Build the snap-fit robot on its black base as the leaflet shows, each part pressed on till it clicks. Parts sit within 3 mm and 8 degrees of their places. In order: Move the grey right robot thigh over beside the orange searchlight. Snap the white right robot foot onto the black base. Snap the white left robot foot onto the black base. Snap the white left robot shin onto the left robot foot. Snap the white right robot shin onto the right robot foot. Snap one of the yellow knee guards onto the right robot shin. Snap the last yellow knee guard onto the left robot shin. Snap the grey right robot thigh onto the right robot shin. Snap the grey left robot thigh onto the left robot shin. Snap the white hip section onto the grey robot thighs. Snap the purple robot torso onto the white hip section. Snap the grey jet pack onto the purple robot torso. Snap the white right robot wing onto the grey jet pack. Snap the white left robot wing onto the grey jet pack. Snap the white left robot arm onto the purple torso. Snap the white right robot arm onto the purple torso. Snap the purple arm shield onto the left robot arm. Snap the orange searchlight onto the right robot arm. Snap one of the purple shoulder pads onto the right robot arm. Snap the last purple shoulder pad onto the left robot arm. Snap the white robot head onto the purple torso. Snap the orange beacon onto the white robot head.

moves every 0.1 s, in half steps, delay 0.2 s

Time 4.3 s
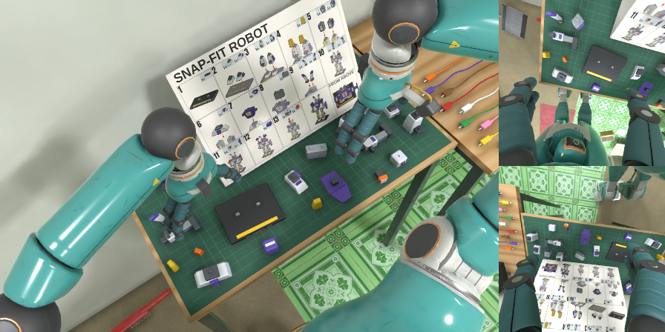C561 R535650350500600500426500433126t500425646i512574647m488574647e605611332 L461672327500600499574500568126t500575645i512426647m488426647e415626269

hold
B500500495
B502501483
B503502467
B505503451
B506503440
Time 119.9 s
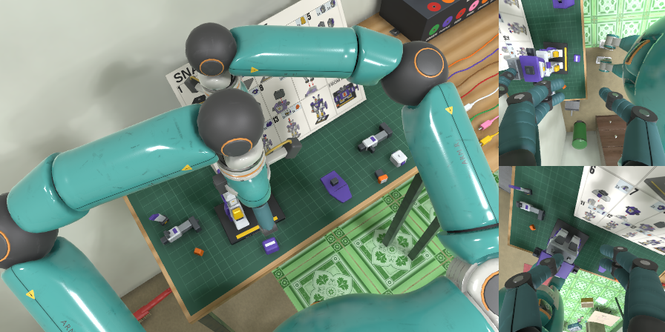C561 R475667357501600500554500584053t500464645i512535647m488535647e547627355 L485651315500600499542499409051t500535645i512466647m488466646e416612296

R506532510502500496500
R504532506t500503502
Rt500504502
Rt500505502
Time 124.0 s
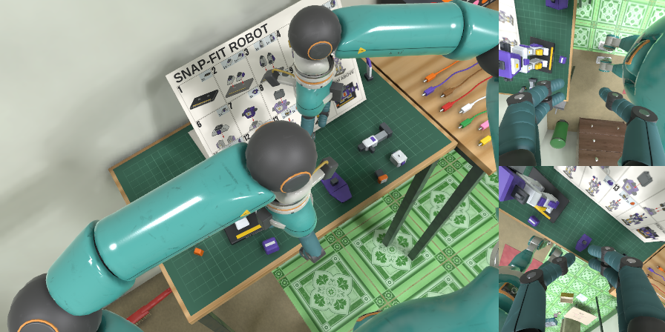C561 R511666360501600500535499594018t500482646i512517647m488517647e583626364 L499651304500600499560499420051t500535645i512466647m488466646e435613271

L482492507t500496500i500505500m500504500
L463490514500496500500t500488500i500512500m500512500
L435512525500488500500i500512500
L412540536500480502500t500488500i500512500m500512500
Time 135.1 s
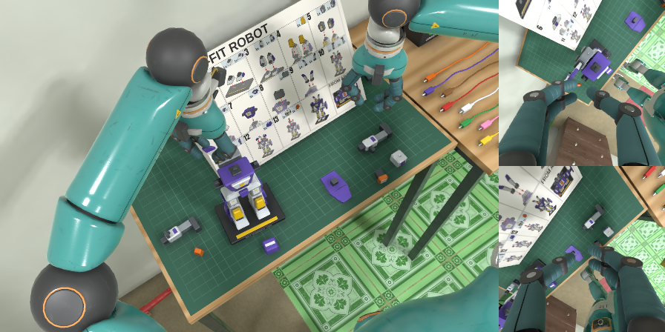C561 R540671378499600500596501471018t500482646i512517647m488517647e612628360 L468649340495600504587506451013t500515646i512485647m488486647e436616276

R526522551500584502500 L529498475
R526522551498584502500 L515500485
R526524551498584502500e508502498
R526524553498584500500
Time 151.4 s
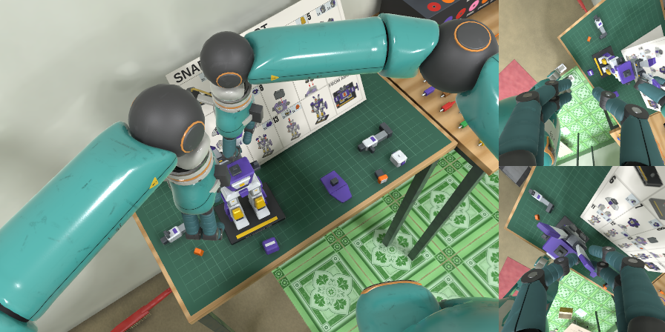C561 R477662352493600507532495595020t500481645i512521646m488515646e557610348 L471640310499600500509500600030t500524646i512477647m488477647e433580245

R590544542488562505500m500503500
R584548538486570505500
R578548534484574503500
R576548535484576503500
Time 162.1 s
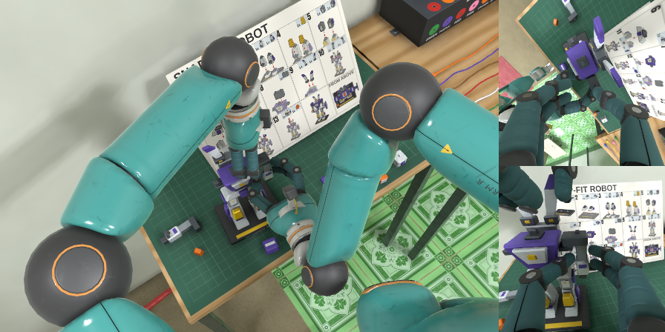C561 R488681345461521590592500539020t500481645i512518647m488519647e534606328 L484659342500600499509501600030t500525646i512477647m488477647e450593276

R517496467e481486469 L500490500
R513496473e483486471
R505498486
hold
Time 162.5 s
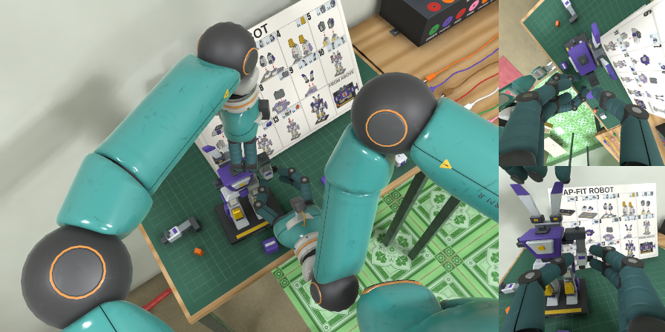C561 R491679339461521590592500540022t500480645i512519647m488519647e530603322 L484654342500600498509502600029t500524645i512477647m488477647e451591275

hold
R500502502
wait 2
R500504500 L500504500
hold
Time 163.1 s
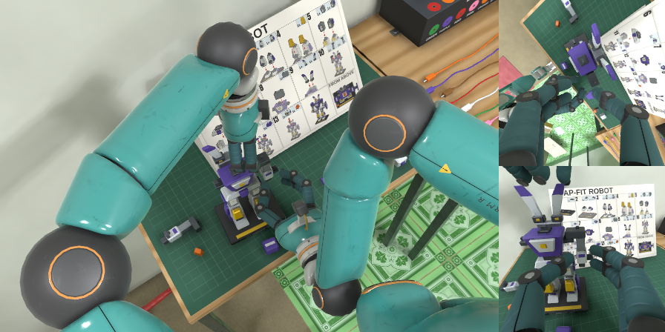C561 R492679338461521590592500539022t500480645i512519647m488520647e529602320 L484654342500600499509501600029t500524645i512477647m488477647e451591275

L498504502
hold
L500502500
hold
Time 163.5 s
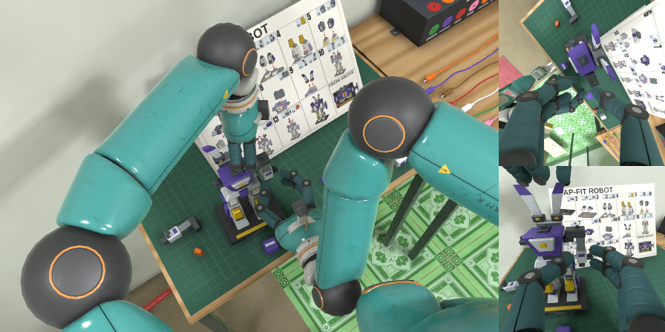C561 R492680338461521590592500539022t500480645i512519647m488520647e529602320 L484654342500600499509501600029t500524645i512477647m488477647e450591276

R500502500500500498500
R502502498498504496500
R504502494492506494500e509500512
R507504488488510491500e513502519
R509506484483512487500e515504523
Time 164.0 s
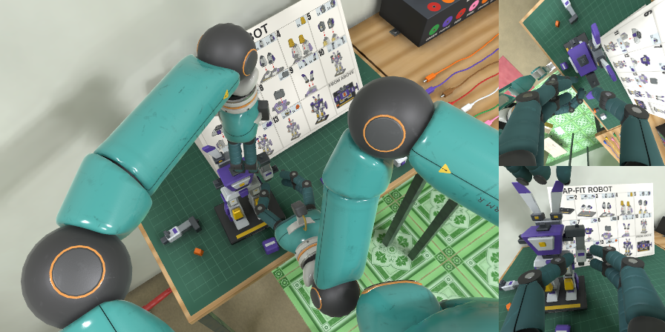C561 R492680337464523590593499538022t500480645i512519647m488520647e529602320 L484654342500600499509501600029t500524645i512477647m488477647e450591276

R511504479479514483500e519504527
R511502475475514481500e523504531
R513498471471514477500e528504535
R513492467465512476500e534506540
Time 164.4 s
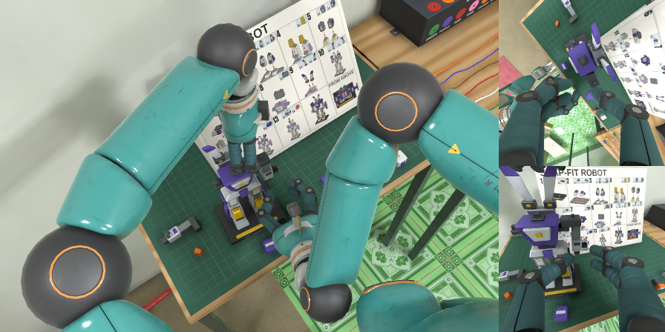C561 R494681333475538589595493529022t500480645i512519647m488520647e532603325 L484654342500600499509501600029t500524645i512477647m488477647e450591276

R512484463459508476500e540506544
R512476459455504476500e544506544
R512468459453500476500e546508544
R512456459449494478500e550508544
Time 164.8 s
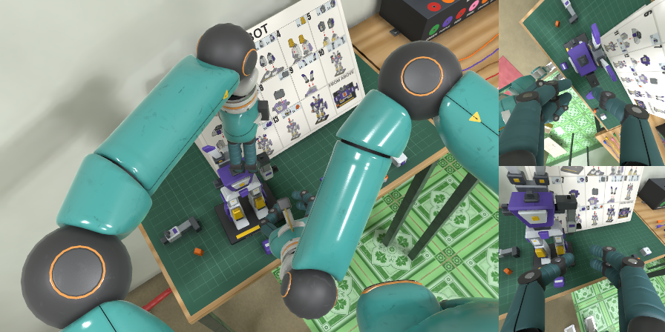C561 R498679325491565576595483525022t500480645i512519647m488520647e539603333 L484654342500600499509501600029t500524645i512477647m488477647e451591276

R512448459447488482500e554510544
R514438463447484488500e556510541
R515428467448480492500e560508537
R519422473450476496500e560510535
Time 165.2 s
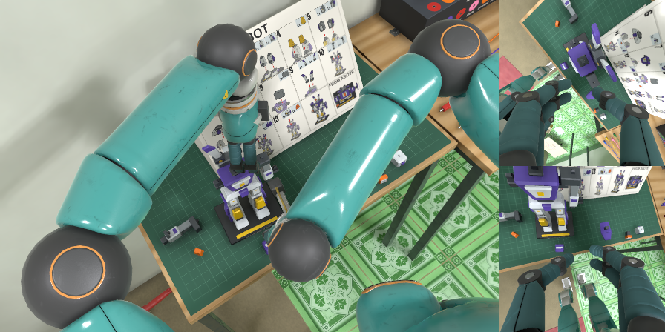C561 R500669316499589546591481538022t500480645i512519647m488520647e550605343 L484654342500600499509501600029t500524645i512477647m488477647e451591276

R521416479454474502500e559508529
R523420483458472506500e557512527
R525420487464472512500e555508522
R528424491469474513500e553508520
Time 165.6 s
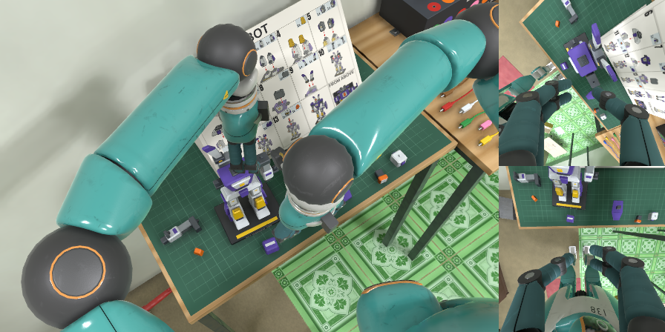C561 R505652309495599510582498558022t500480645i512519647m488520647e563607350 L484654342500600498509502600029t500524645i512477647m488477647e451591276

R530432495473476513500
R528440495478478511500
R524450497482482511500
R520460497486486511500
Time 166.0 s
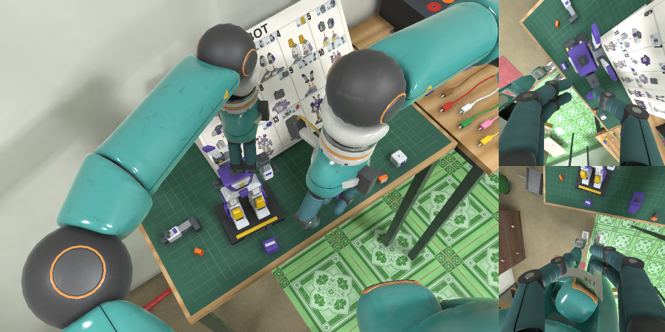C561 R510636307485598486568520570022t500480645i512519647m488520647e575609354 L484654342500600498509502600029t500524645i512477647m488477647e451591276

R514474499492490506500
R508486500496494502500
R502494500
hold
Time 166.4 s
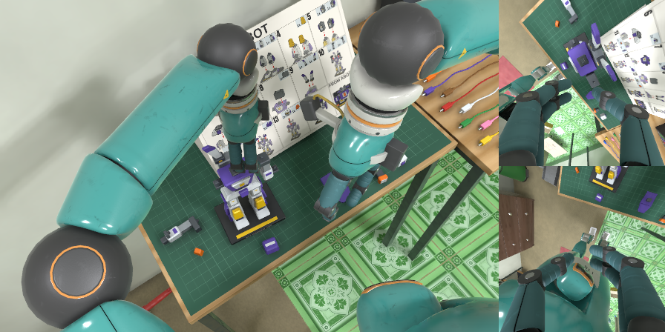C561 R514629306481595476560530574022t500480645i512519647m488520647e581609356 L484654342500600498509502600029t500524645i512477647m488477647e451591276

R500500500500500500500
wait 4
R500498498
hold
hold
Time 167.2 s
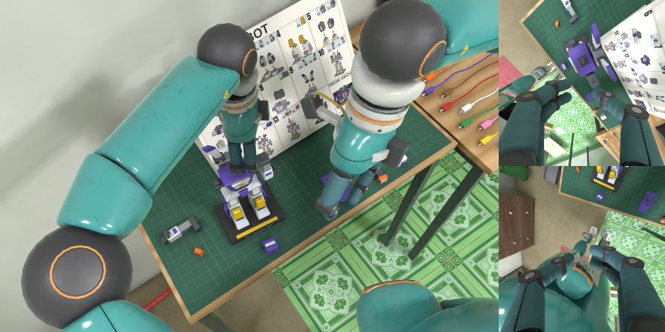C561 R514628306481595476559531574022t500480645i512519647m488520647e581609356 L484654342500600498509502600029t500524645i512477647m488477647e451591276

hold
L493488486500498500500t500508500i500492500m500492500
L486482467t500509500i500491500m500491500
R498500500 L475504439500492500500
L464538416500484500500
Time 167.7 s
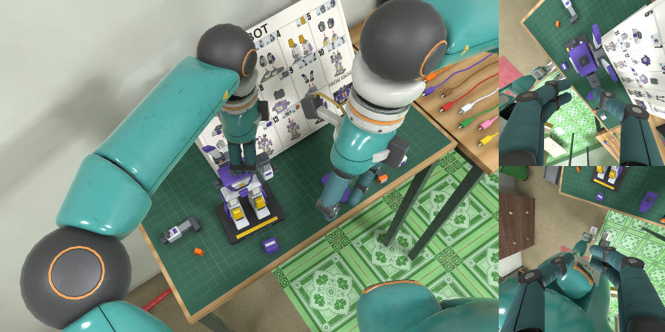C561 R514628306481595476559531574022t500480645i512519647m488520647e581609356 L483654341500600498509502600032t500525645i512476647m488476647e450590275

L456558404500476498500
R500500500 L454562404498474498500
L448568414498472500500e447510430
L439574433498472500500
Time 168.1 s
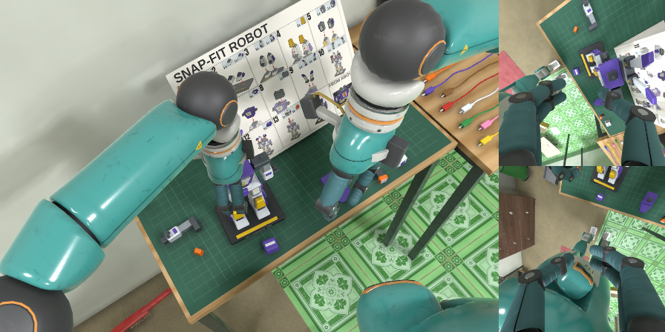C561 R514628306481595476559531574022t500480645i512519647m488520647e581609356 L476659325500600499498501600047t500533645i512468647m488469647e437589262

L426580465498470498500
L416584498498468498500
L415576534498470500500
L419568558498472502500
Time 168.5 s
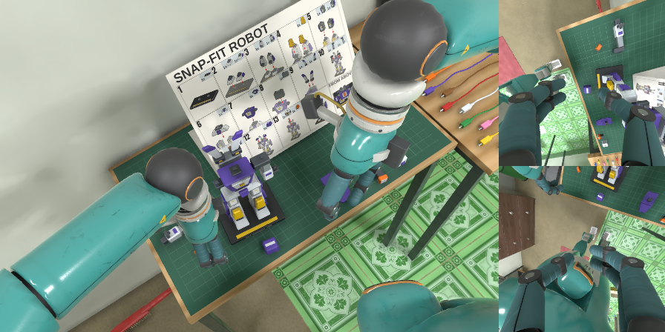C561 R514628306481595476559531574022t500480645i512519647m488520647e581609356 L463675311501600498476502597047t500533645i512468647m488468647e427594249

L423566570498472502500
L425564570500476500500
L435562563500480500500e518552549
L448560550500484502500
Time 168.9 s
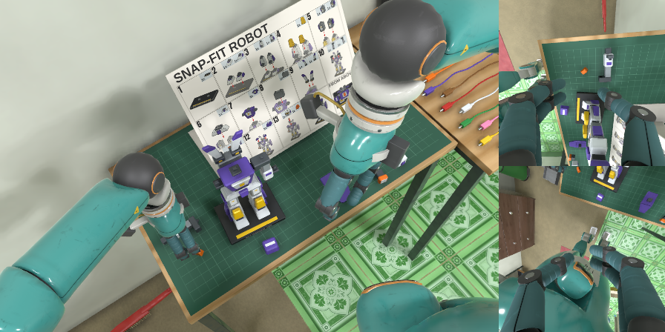C561 R514628306481595476559531574022t500480645i512519647m488520647e581609356 L445691321502600497455504589047t500533645i512468647m488468647e426605255

L471554531
L489542513502498502500
L498524504
L500508502
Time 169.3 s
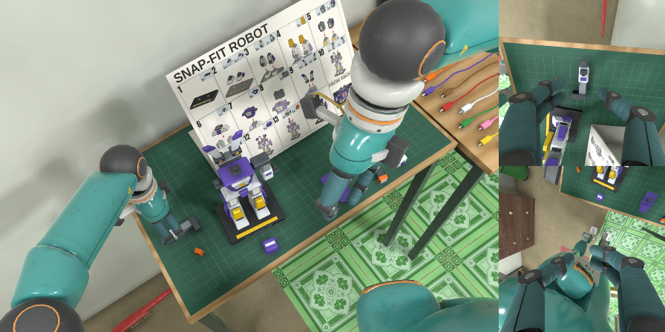C561 R514628306481595476559531575022t500480645i512519647m488520647e581609356 L434704332502600496445504584047t500533645i512468647m488468647e429617264

hold
hold
hold
hold
hold
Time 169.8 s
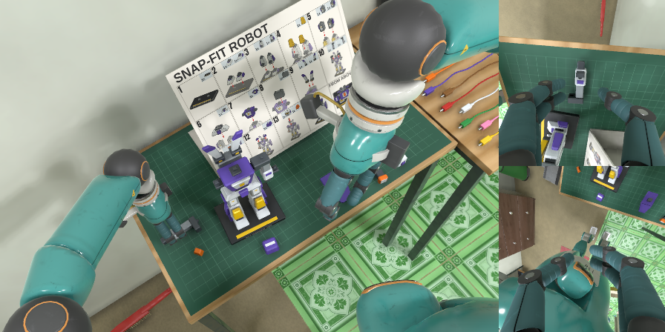C561 R514628306481595476559531574022t500480645i512519647m488520647e581609356 L434707332502600497445503584047t500533645i512468647m488468647e430619265

L500498500
hold
L502498500
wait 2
L502514500t500496500i500505500m500505500
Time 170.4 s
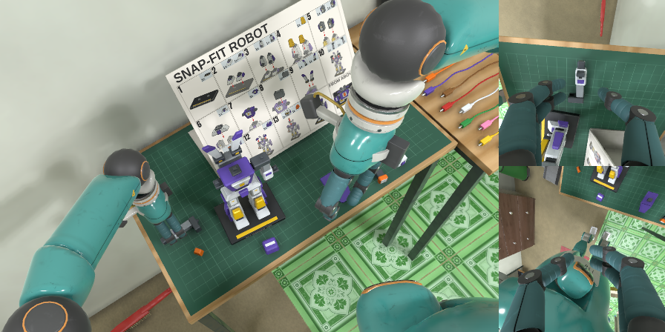C561 R514628306481595476559531574022t500480645i512519647m488520647e581609356 L434707332502600497445503584047t500533645i512468647m488468647e430618265

L506528498500500498500t500495500
L506538498i500505500m500506500
L502538500t500495500i500506500m500506500
L500534500t500495500i500506500m500506500
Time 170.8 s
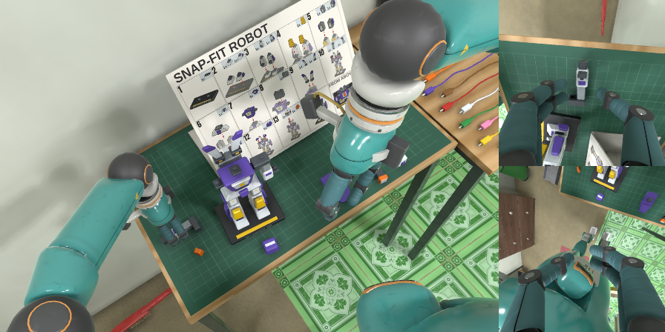C561 R514628306481595476559531574022t500480645i512519647m488520647e581609356 L435711332502600497445504584040t500529645i512472647m488472647e430620265

L500530500t500495500i500506500m500506500
L500520500t500495500i500506500m500506500
L500514500t500495500i500506500m500506500
L500506500t500495500i500506500m500506500
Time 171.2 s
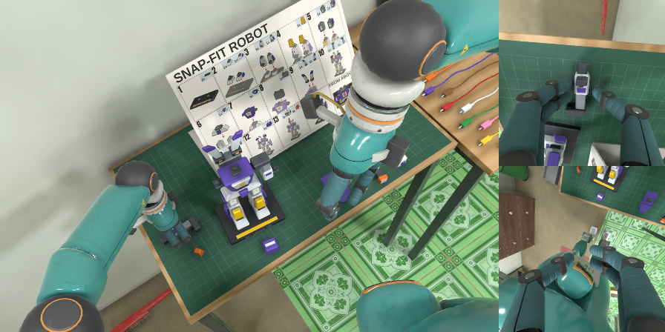C561 R514628306481595476559531574022t500480645i512519647m488520647e581609356 L435718332503600497445504584028t500524645i512478647m488478647e430625267

L500502500t500495500i500506500m500506500
Lt500495500i500506500m500506500
Lt500501500i500501500m500506500
Lt500496499i500503499m500503499
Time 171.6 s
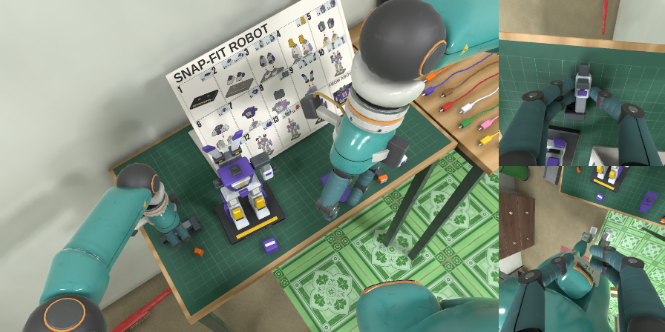C561 R514628306481595476559531574022t500480645i512519647m488520647e581609356 L435719332503600497445504584018t500519646i512484647m488485647e431626267

Lt500491497i500507497m500506497
Lt500485494i500510496m500508496
Li500510496m500509496
R498498500t500496500i500504500m500504500 L500496500t500486494i500511496m500510496
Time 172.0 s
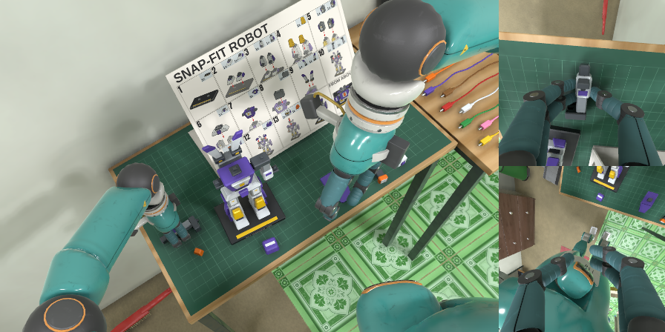C561 R514628306481595476559531574022t500480645i512519647m488520647e581609356 L435719332503600497445504584016t500519646i512485647m488486647e431626267

R484488503 L502472498
R464480504 L504444492502500498500t500487495
R432498507 L509426474519496481500
R402522512 L514420455540492464500
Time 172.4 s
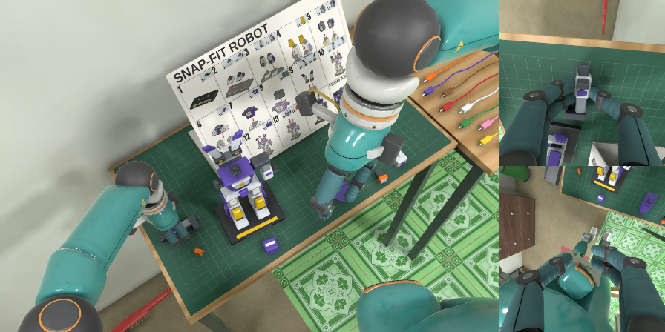C561 R512626307481595476559531574028t500477645i512522647m488522647e579609355 L435715332503600497445504584015t500518645i512485647m488486647e430624266

R386538513500500502500 L516422445554488451500
R383544515500500502500 L518426445560488445500
R387546517 L518432447560488445500
R389544517 L518436449558490445500
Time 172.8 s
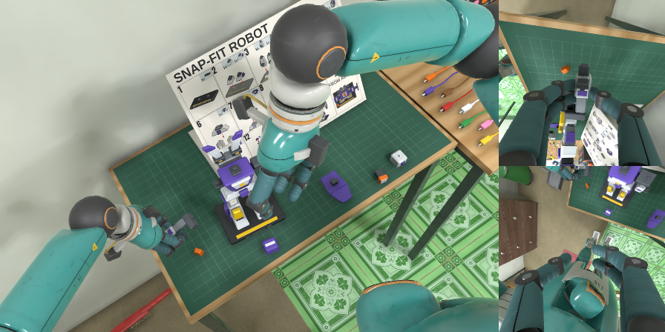C561 R491631309481595475559531574030t500476645i512523647m488523647e566609352 L439698323529592528440495579015t500518645i512485647m488486647e417616242

R391546515 L518438451554492447500
R390548513 L514442453550492452500
R400548511 L512450461538494462500
R414550508500502504500 L511460469527496473500
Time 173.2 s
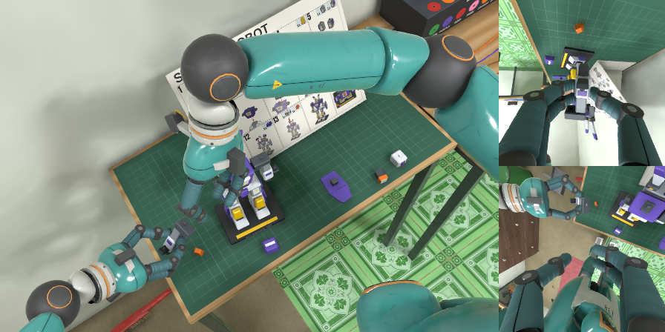C561 R467642313482595475559531575030t500476645i512523647m488523647e549612344 L443683313555556562431490571015t500518645i512485647m488486647e413622210

R442548501 L507476484515498485500
R468542495
R486526497 L502498500502500498500
hold
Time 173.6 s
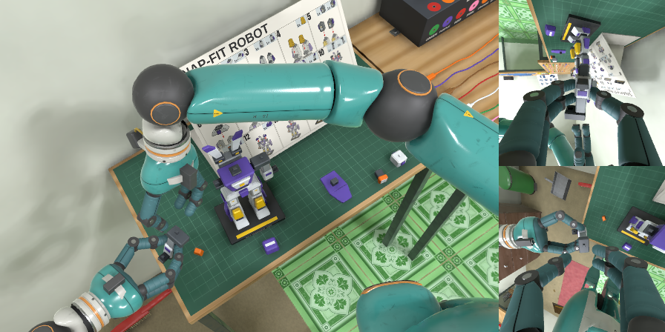C561 R452652313481595475559531574030t500476645i512523647m488523647e536615333 L445675308560535571427490567015t500518645i512485647m488486647e414626197

R500500500 L500500500
hold
hold
hold
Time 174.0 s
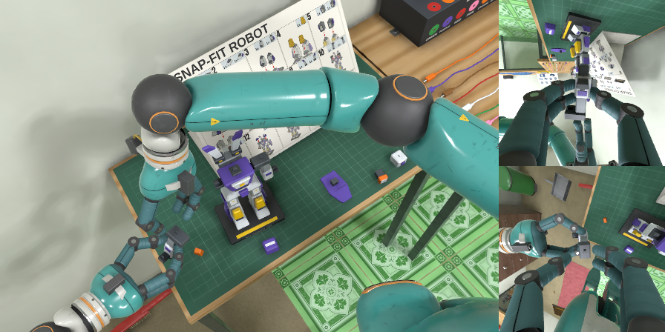C561 R451654313480595475559531574030t500476645i512523647m488523647e535617333 L445675308561535572427490567015t500518645i512485647m488486647e414627197

hold
R506506498502498500500
R512512495
R508522494502498500500
R500532490502498500500
R495536488
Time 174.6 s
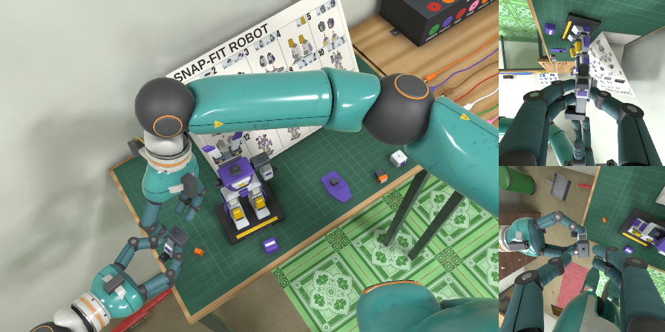C561 R452656312480595476559531575030t500476645i512523647m488523647e536618334 L445675308561535571427490567015t500518645i512485647m488486647e414627197

R494532490
R496522494
R498514496
hold
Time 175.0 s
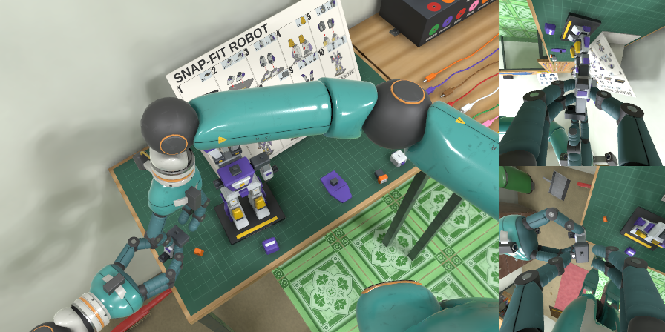C561 R451663310481595477558530576030t500476645i512523647m488523647e536622334 L445675308561535571427490567015t500518645i512485647m488486647e414627197

hold
hold
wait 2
R498502502t500505500i500494500m500495500
hold
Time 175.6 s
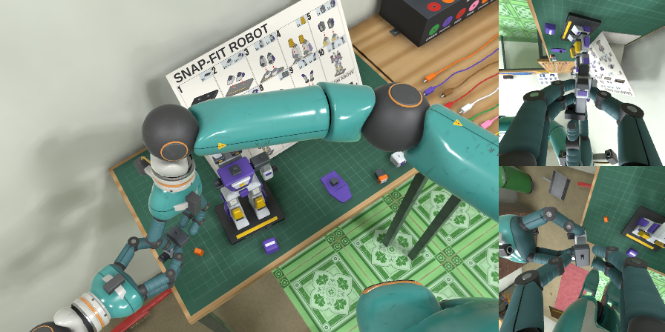C561 R451664310481595477558530576030t500476645i512523647m488523647e536623334 L445675308561535571427490567015t500518645i512485647m488486647e414627197

Rt500505500i500494499m500495500
Rt500505500i500494499m500495500
Rt500505500i500494500m500495500
Rt500500499i500499500m500495500
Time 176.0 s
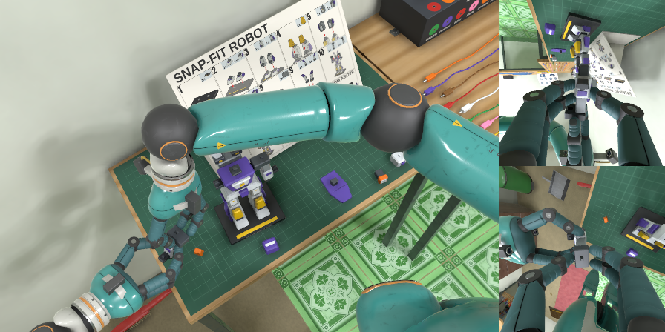C561 R451665310481595477558530576020t500481646i512518647m488518647e536623334 L445675308561535571427490567015t500518645i512485647m488486647e414627197

Rt500504499i500497499m500498499
Rt500509496i500494497m500494497
Rt500514495i500490496m500492496
Ri500490496m500491496
Rt500513495i500490496m500491497 Lt500490496i500509497m500508497
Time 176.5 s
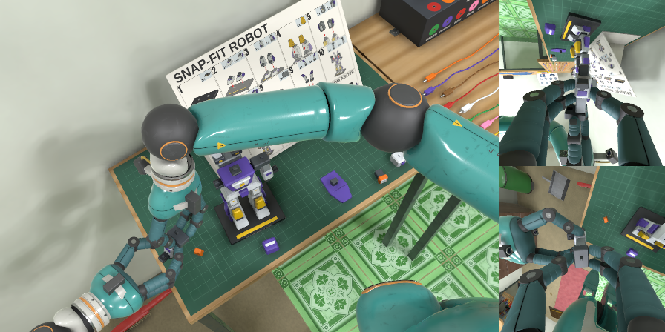C561 R451665310481595477558530576018t500481646i512517647m488517647e536623334 L445675308561535571427490567015t500518645i512485647m488486647e414627197

Lt500497499i500503499m500503499
L498500498t500501500i500499500m500499500
Lt500502500i500498500m500498500
Lt500503500i500497500m500497500
L500500498t500504500i500496500m500496500
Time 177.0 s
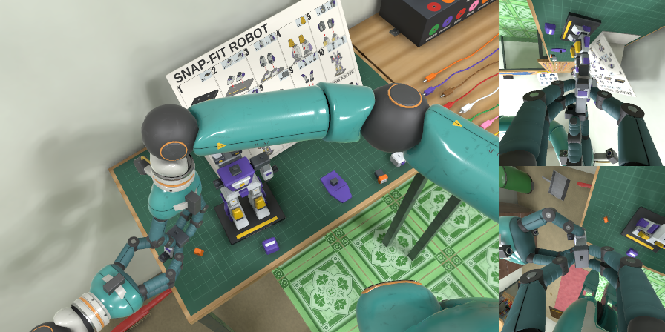C561 R451665310481595477558530576017t500482645i512516646m488517646e536623334 L445675308561535571427490567017t500519645i512484647m488486647e414627197

L498498496
L491494486t500501500i500496500m500495500
L489492474i500498500
L508500462492500506500
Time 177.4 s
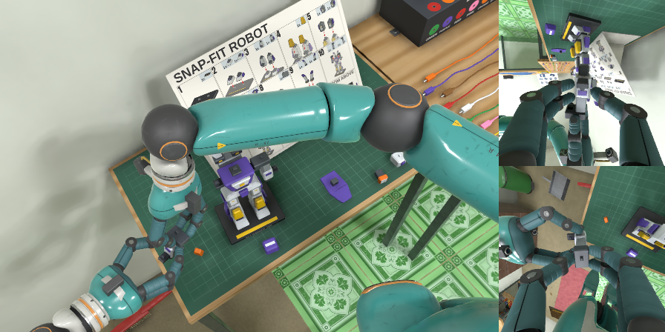C561 R451665310481595477558530576017t500482645i512516646m488517646e536623334 L445675308561535571427490567024t500523646i512480647m488482647e415626196

R502500502 L536510456483500513500
R507502512502496500500 L549516468475500519500
R509502522504492500500 L549516484471500523500
R511504526506490500500 L548516494469500525500e499462526
